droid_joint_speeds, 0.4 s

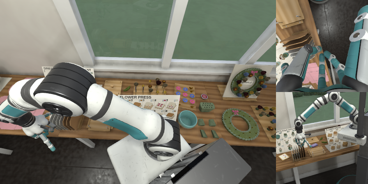R joints -51 40 86 0 53 -27, 444 471 258, 0 0 -100, 20 98 0, 11, tips 0 -14 147, 113 -37 129, 8 11 147, -8 11 147, -113 -37 129. Torso joints 807. Base. Camera 4 150 943, 49 -30 -82, -52 -86 0

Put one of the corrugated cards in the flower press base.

[0.07, -0.06, 0.02, 0.00, 0.04, 0.03, 0.93, 0.000, 0.000, 0.000, 0.000, 0.000, 0.000, 0.000, 0.000, 0.000, 0.000, 0.000, 0.000, 0.000, 0.000, 0.000, 0.000, 0.000, 0.001, -0.001]
